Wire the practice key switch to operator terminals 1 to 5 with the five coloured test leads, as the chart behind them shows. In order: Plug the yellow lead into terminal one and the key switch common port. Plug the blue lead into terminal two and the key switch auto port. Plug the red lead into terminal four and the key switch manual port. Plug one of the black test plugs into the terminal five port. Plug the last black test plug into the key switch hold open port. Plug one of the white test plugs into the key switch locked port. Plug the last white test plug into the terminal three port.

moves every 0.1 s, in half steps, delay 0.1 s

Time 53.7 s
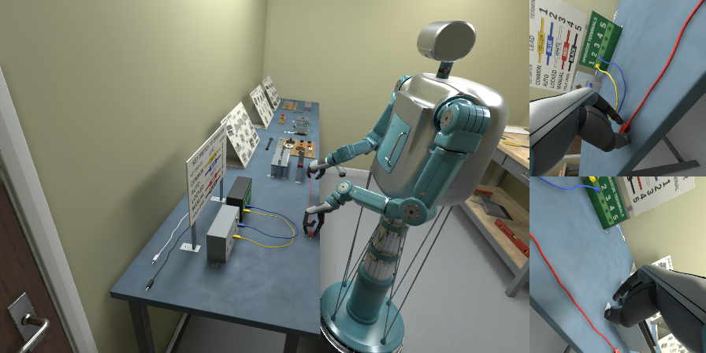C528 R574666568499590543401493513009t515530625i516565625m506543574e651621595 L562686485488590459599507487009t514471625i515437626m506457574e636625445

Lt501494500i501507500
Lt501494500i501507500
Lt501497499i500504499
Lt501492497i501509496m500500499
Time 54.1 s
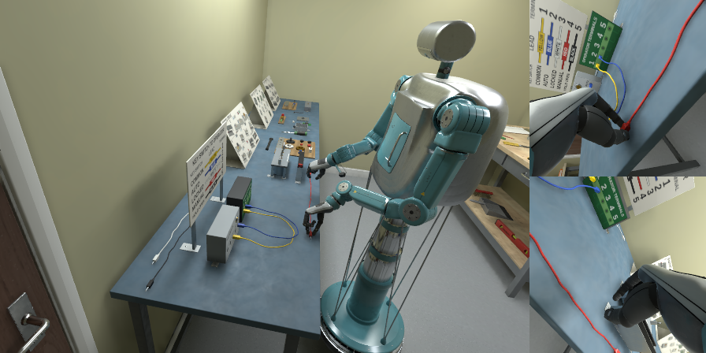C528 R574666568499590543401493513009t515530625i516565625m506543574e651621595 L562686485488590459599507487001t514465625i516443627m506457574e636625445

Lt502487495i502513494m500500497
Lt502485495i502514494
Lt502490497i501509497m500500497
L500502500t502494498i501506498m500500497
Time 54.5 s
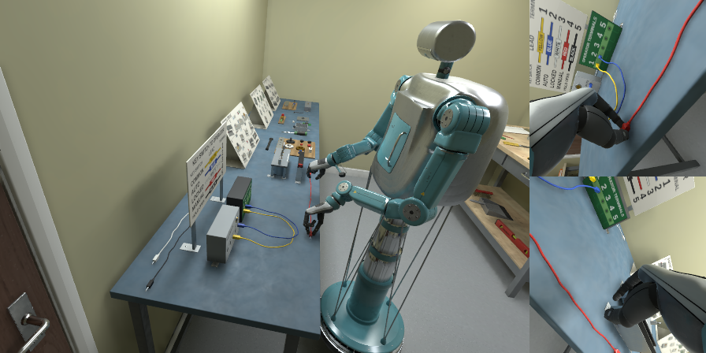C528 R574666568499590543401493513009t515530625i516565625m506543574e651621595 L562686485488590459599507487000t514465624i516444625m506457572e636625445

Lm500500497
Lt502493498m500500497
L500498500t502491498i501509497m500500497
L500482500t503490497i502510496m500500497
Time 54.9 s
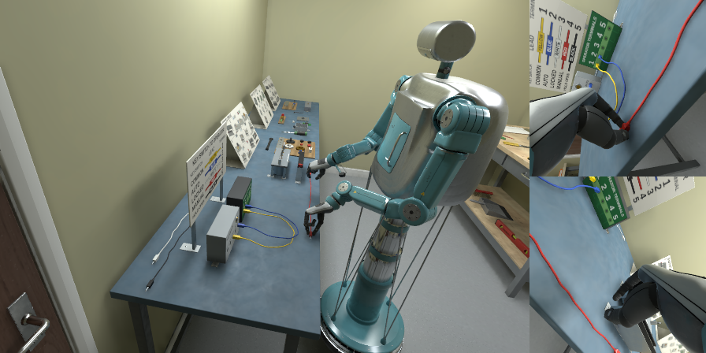C528 R574666568499590543401493513009t515530625i516565625m506543574e651621595 L562686485488590459599507487000t514465624i516444626m507456568e636625445

L501458497t502491497i502509497m500500497e500500484
L498432492t501494498i501506498m500499498e499498478
L497420483e499498473
L495426457t501492498i501507498
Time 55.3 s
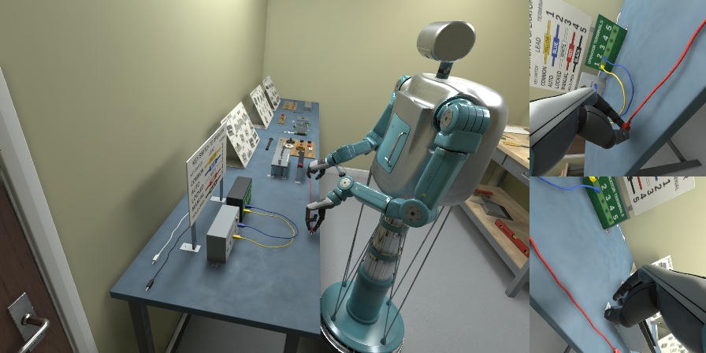C528 R574666568500590543401493513009t515530625i516565625m506543574e651621595 L562679484488590459599507487000t515465624i517444626m507456565e636625443

R499502498 L491442430t501491497i501509497m500500499
R499510489 L488466408t501489497i501510497
R497518481 L488486399t502488497i502512496
R495524475 L486496396t502487496i502513495
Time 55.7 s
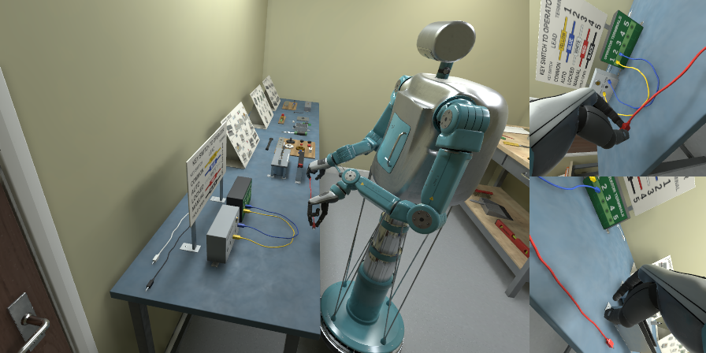C528 R573667567500590543401493513009t515530625i516565625m506543574e651621595 L560666471488591459599507487000t515465624i516444626m507455564e637623431

R495526475 L486498396t502489497i502512496m500499499e507468418
R495526475499500503500 L486498396t501493498i501507498e507462418
R496524477 L486498396t501494498i501506498e508460424
R498520480 L488498404m500501501e511460432
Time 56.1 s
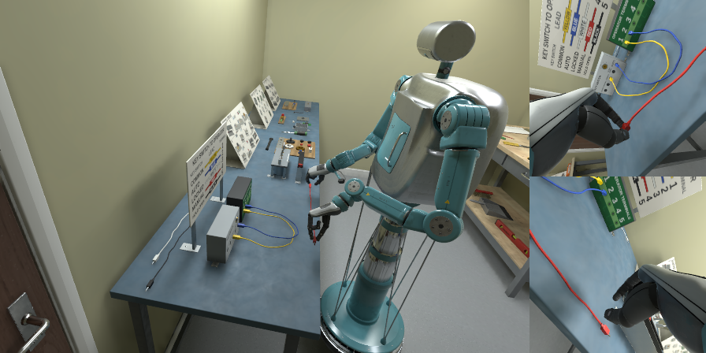C528 R572672562499590543401493513009t515530625i516565625m506543574e649622590 L557666450488590459599507487001t515465624i516444626m507455563e639617415

R497516483 L490498412m500501502
R498512488 L491498427
R498510492 L491498439
R500506496 L494498453
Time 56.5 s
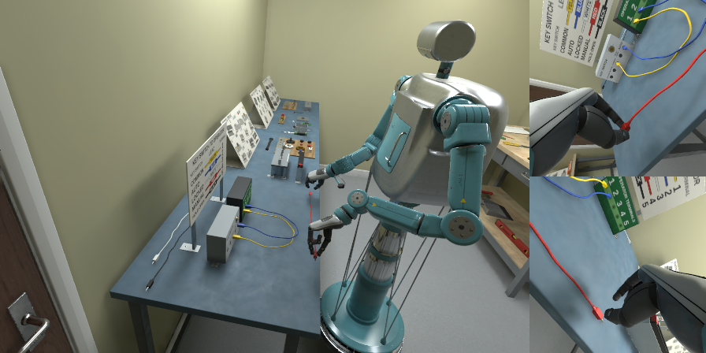C528 R572676559499590543401492513009t515530625i516565625m506543574e648623586 L555665431488590459599507487001t514465624i516444626m507456564e641609402

L497498465
hold
R500500500 L500500496
hold
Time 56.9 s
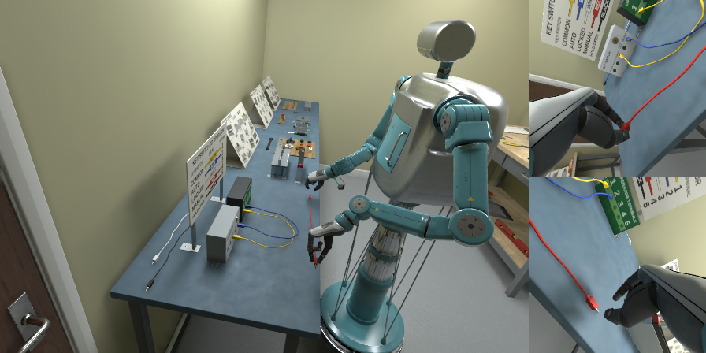C528 R572676558499590543401492513009t515530625i516565625m506543574e648623586 L554665424488590459599507487001t514465624i516444626m507456565e641606398

hold
R498514492
R497528486499502498500
R496536484
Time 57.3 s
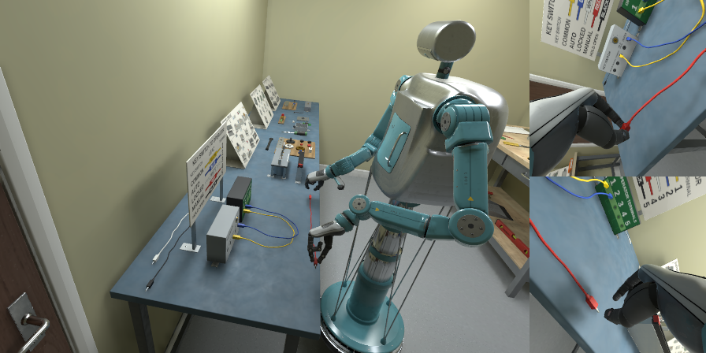C528 R572677558499590543401492513009t515530625i516565625m506543574e648623585 L554665424488590459599507487001t514465624i516444626m507456565e641606398

R496538489
R498532492
R499524498 L500500500
R500512500
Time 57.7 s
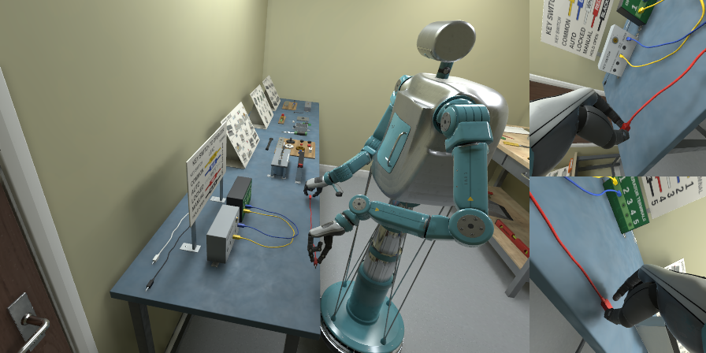C528 R571685555500590543401493514009t515530625i516565625m506543574e647624581 L554665424488590459599507487001t514465624i516444626m507456565e641606398

hold
R500502500
Rt500499500
hold
Rt500505500i500496500
hold
Rt501506500i500496500
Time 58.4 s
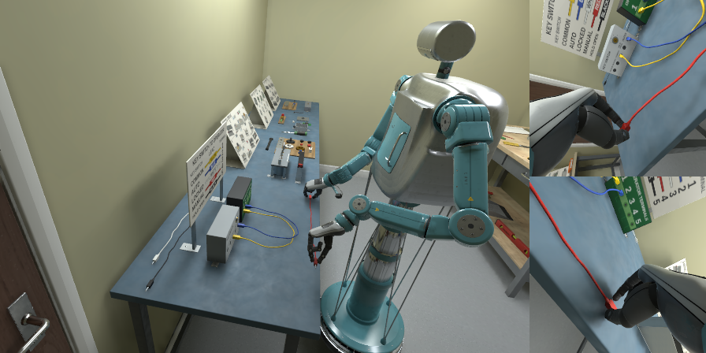C528 R571686555500591542401493514009t514530625i516564625m506543574e646624580 L554665424488590459599507487001t514465624i516444626m507456565e641606398

Rt501506500i500496500
Rt501505500i500496500
Ri501495500
Rt501505498i501496499m500500499
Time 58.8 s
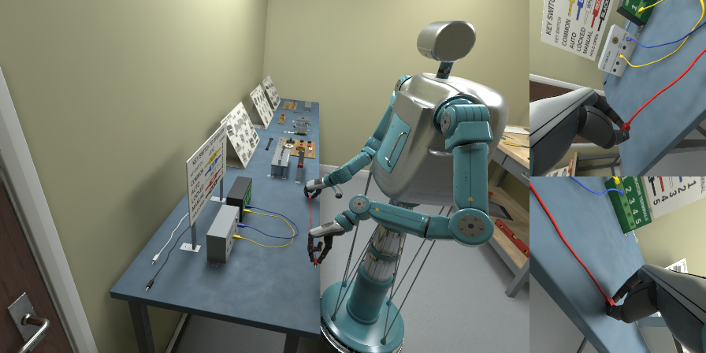C528 R571686555500591542401493514000t514536625i516560626m506543574e647624580 L554665424488590459599507487001t514465624i516444626m507456565e641606398

Rt501510496i501492496m500500497
Rt502512496i502490496
Rt501507498i501494498m500500497
Rt501505499i501495499m500500497
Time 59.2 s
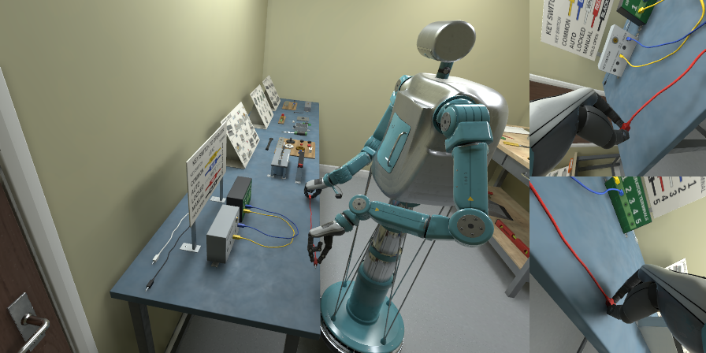C528 R571686555500591542401493514000t515537624i516558625m506544572e647624580 L554665424488590459599507487001t514465624i516444626m507456565e641606398

Rm500500497
Rm500500497
Rt501505498m500500497
hold
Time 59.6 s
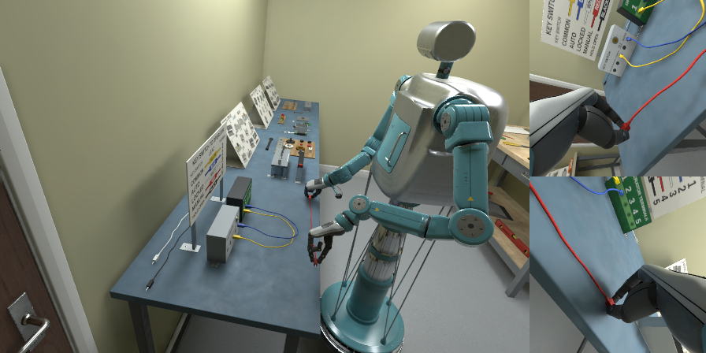C528 R571686555500591542401493514000t515537625i516559625m506544568e647624580 L554665424488590459599507487001t514465624i516444626m507456565e641606398

R500496500500498500500m500501498
R500478500500496500500 L501494502500502500500
R503454501500494500500e502496524 L502486508500506500500
R504426500500486500500e504494541 L505478518500516500500
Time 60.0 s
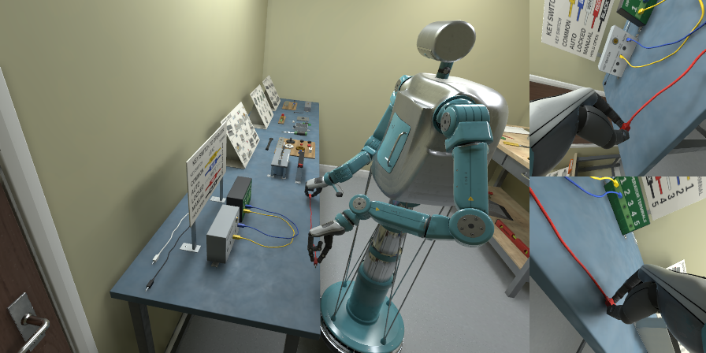C528 R571683555499591542401493512000t515537624i516559625m506545566e647624581 L554664424488590459599507486001t514465624i516444626m507456565e641605398

R504410500500474500500t501506498e506490552 L508474527500526500500
R507416501500466500500t501508498i500493498m500500499e506486556 L510476535500534500500
R509432500502464499500t502509497i501492497m500500498e504482557 L512480542500538500500
R509450500502462499500t501510497i501490496m500500498 L513484543502540499500
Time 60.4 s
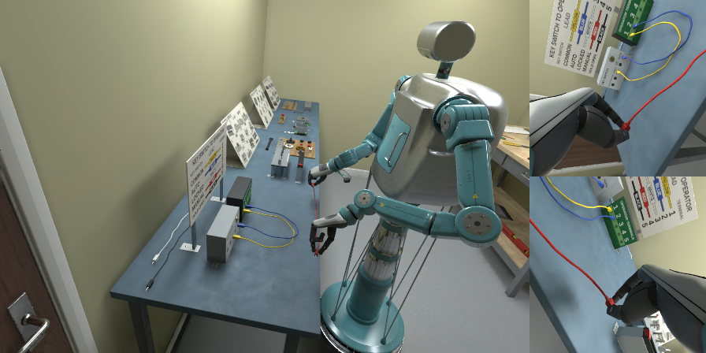C528 R572667555491591541401493493000t515537624i516559625m506545565e648622591 L555659430480590462594507467001t514465624i516444626m507456565e641601394

R507460501500462500500t502511496i502489496m500500498 L511488544502540499500
R508470502500462500500t501510497i501491497 L511492544500540500500
R507478501500462500500t501508498i501493498 L511494544500540500500
R509484500500462500500t501505499i501496499 L513494543502540499500
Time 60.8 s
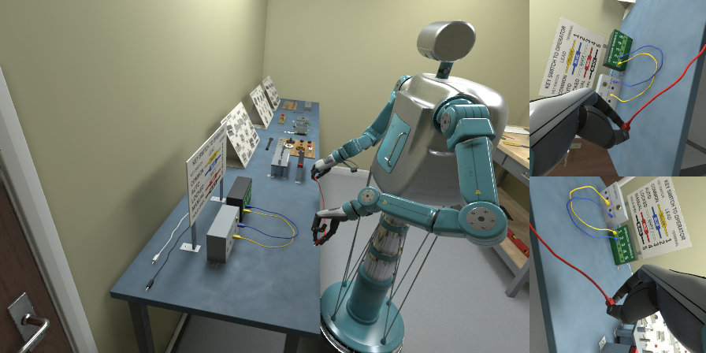C528 R573659555480590538406493466000t515537624i516558625m506545563e649617603 L558657440470590469581507442001t514465624i516444626m507456565e639596389

R508488502500462500500m500500501 L512496542502540499500
R508490502499464498500 L512498542502538499500
R505494502499466498500i501494498 L510498538500534500500t500492498i501508497
R505496502500470500500i500495498m500500501 L507498533500530500500t500494499i501507498
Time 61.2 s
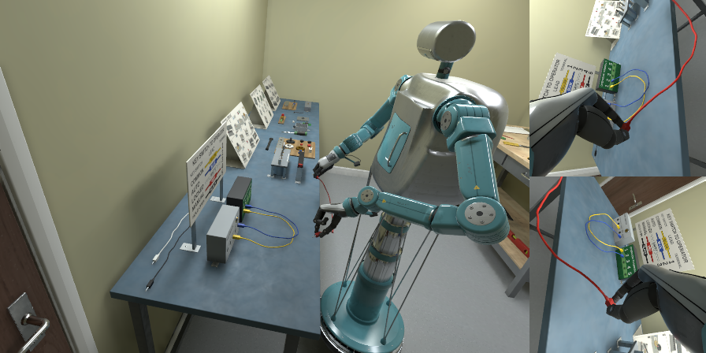C528 R575656555471590531418493442000t515537624i516559625m506545564e649611613 L560656449463591479562507422001t514465624i516444626m507456565e636591387

R505498502500476500500 L507500528502526499500
R504500500500482500500 L506500519502520499500t501493498i501506498
R502500499500488500500t500505498 L505500513500512500500
L501500506500506500500
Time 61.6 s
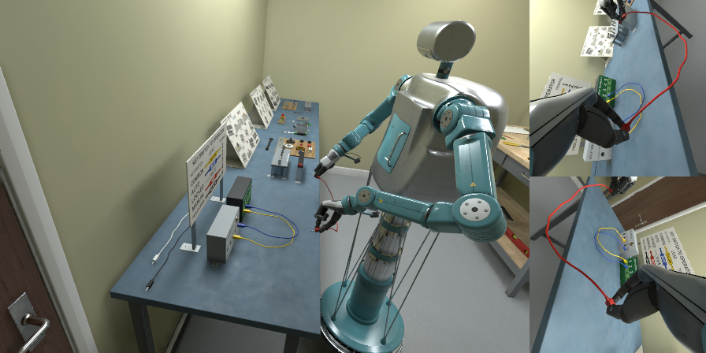C528 R575656554466590526429493430000t515537624i516559625m506545565e648606619 L561656455460591485548507412001t514465625i516444626m507456565e632589386

R500500500497498499500
L500500500
R501500502500500500500
hold
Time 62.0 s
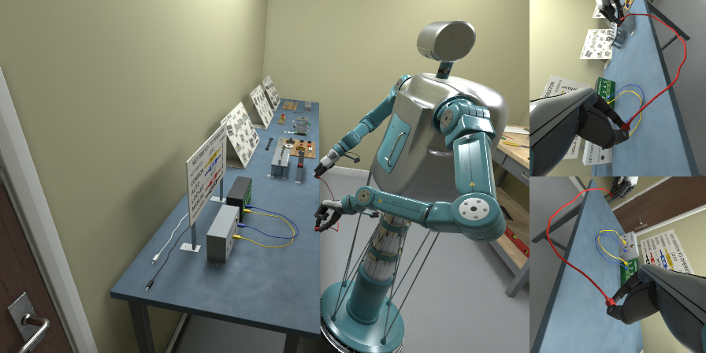C528 R575656554466591525430493429000t515537624i516559625m506545565e648605620 L561656455460590486546507412001t514465624i516444626m507455565e631589386

R500500500
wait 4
B504503500
B513510500
B524518500
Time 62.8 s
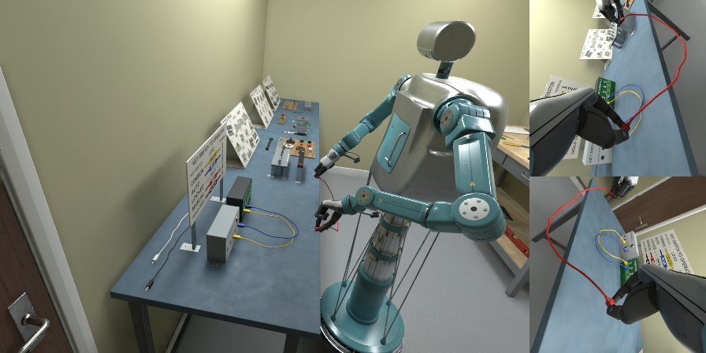C528 R575656554465590525430493429000t515537624i516559625m506545565e648605620 L561656455460590486546507412001t514465624i516444626m507455565e631589386

B534526500
B541532499
B546536499
B548537499
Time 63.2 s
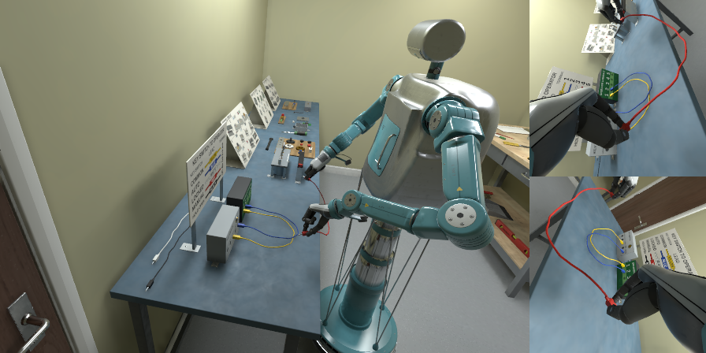C528 R560656545466590525430493429000t515537624i516559625m506545565e633605611 L546656446460590486546507412001t514465624i516444626m507455565e616589377

B548537500
B546536500
B542532500
B534526499
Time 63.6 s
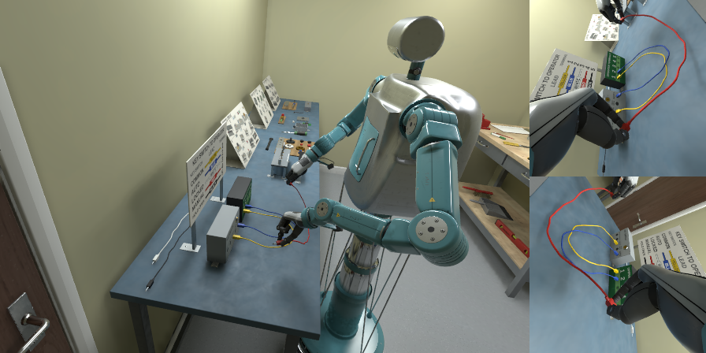C528 R538656532466591525430493429000t515537624i516559625m506545565e611605597 L523656433460591486546507412001t514465624i516444626m507455565e593589363

B525519499
B515512500
hold
hold
